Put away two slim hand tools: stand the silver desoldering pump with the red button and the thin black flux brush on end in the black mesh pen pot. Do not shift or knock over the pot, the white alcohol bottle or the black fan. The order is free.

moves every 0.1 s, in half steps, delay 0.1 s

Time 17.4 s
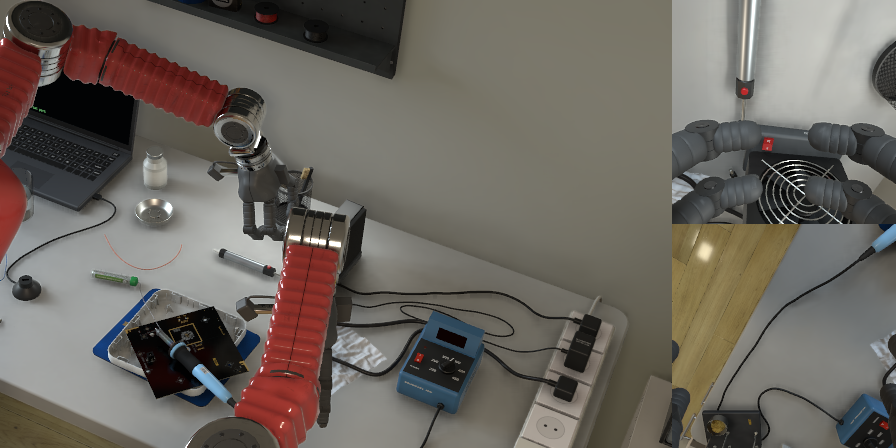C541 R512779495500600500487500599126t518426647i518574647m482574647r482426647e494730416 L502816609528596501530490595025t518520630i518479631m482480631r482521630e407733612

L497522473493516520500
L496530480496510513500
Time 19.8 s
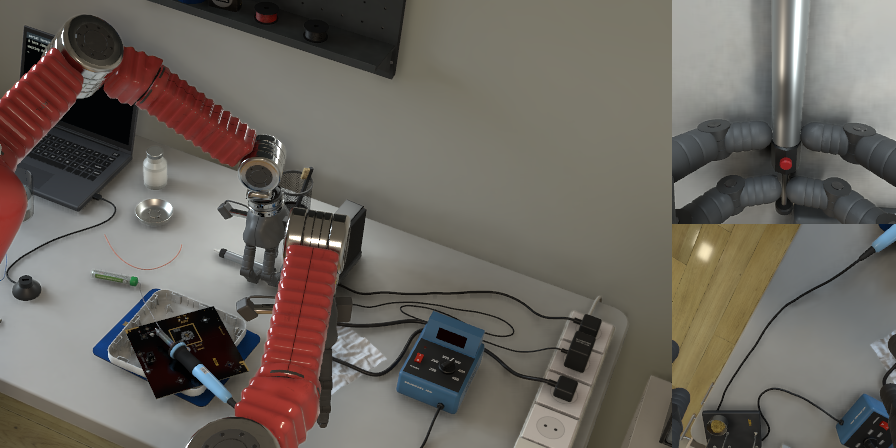C541 R512779495500600500487500599126t518426647i518574647m482574647r482426647e494730416 L501838603513599494541500591015t518516631i518485630m482492631r482509631e423735607

Lt500495498i500506498m500505497r500496497
Lm500505496
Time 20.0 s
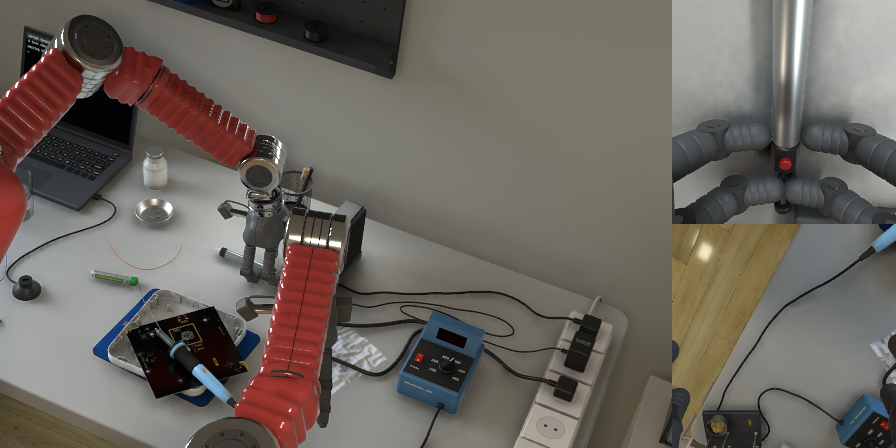C541 R512779495500600500487500599126t518426647i518574647m482574647r482426647e494730416 L501838603513599494541500591015t518516631i518485630m482493631r482508631e423735607

Lt500495498i500506497m500506496r500494496
Lm500507496r500493496
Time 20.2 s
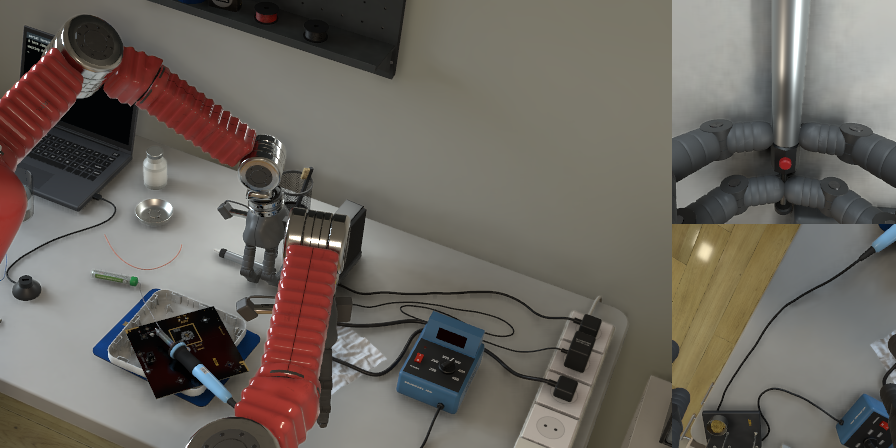C541 R512779495500600500487500599126t518426647i518574647m482574647r482426647e494730416 L501838603513599494541500591011t518514630i518487630m482493631r482508630e423735607

L500492500t500495498i500507497m500508495r500492495
L500472500r500491495
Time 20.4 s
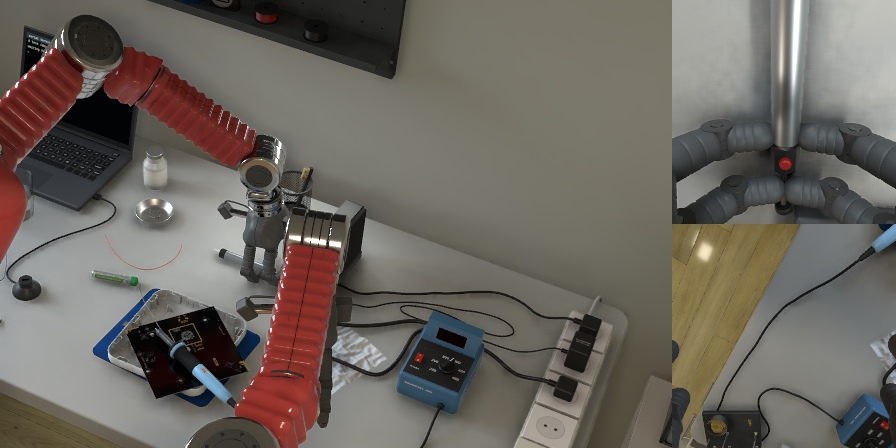C541 R512779495500600500487500599126t518426647i518574647m482574647r482426647e494730416 L501838603513599494541500591011t518514630i518487630m482493631r482508630e423735607

L500446500500498497500t500495497i500508496m500509494
L497428500501492490500t500494497i500509496m500510494r500490494
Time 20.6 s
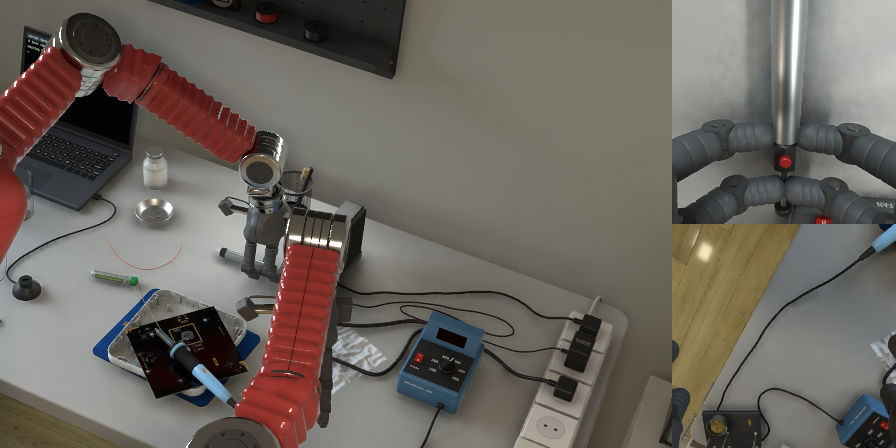C541 R512779496500600500487500599126t518426647i518574647m482574647r482426647e494730416 L501834603513599494541500591010t518513630i518487630m482493631r482508630e423735608

L496422502500486482500i500509495m500511493r500489493
L494432500499482477500t500494497i500510495m500512493r500488493
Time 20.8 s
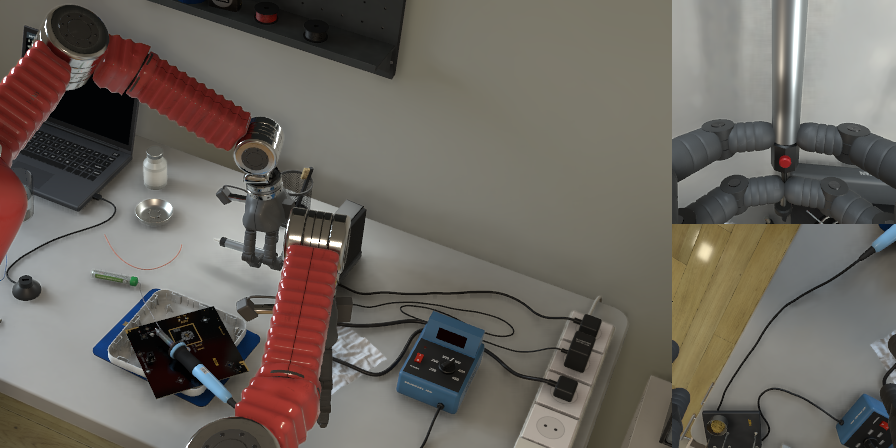C541 R512779495500600500487500599126t518426647i518574647m482574647r482426647e494730416 L501827603518598495538498593010t518513630i518488630m482493631r482508630e418733609

L496448502500484479500t500493496i500511494m500513492r500487492
L497472500501490487500i500512493m500513491
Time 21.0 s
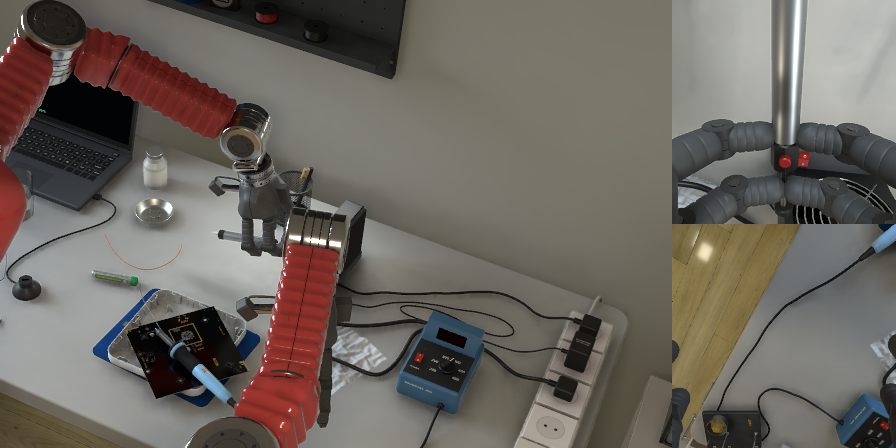C541 R512779495500600500487500599126t518426647i518574647m482574647r482426647e494730416 L501820603527596496531495595009t518513630i518488630m482493631r482508630e410733611

Lt500492496i500513493m500514491r500486491
Lt500492495i500513492m500515490r500485490
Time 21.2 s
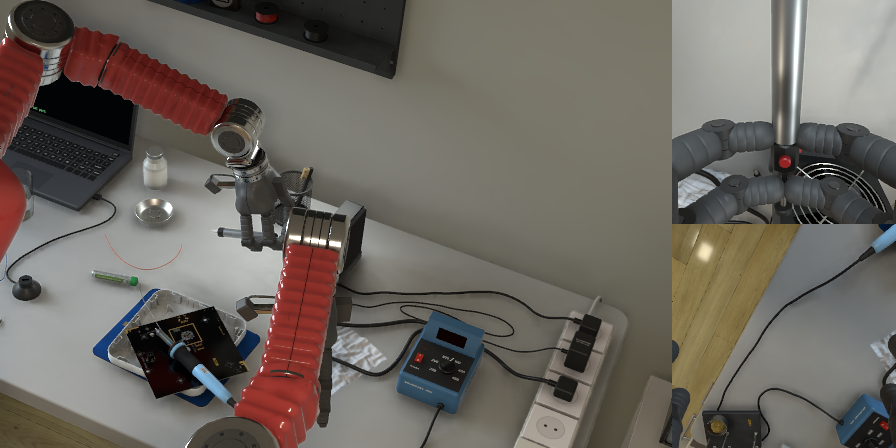C541 R512779495500600500487500599126t518426647i518574647m482574647r482426647e494730416 L501818603530595497528494596009t518513630i518488630m482493631r482508630e406734612

Lt500491495i500514492r500484490
L500494500499500499500i500515491m500516489
